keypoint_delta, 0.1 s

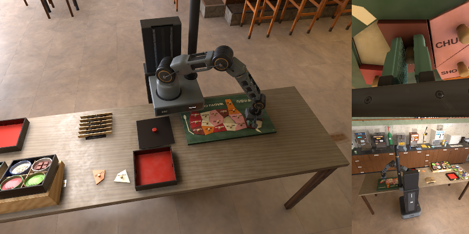R 457 1124 887, -1 100 1, -100 -1 1, 13. Base. Camera 1148, 0 77 64, 100 0 0

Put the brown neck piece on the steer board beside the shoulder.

R499502500488501499513501499 B500500500
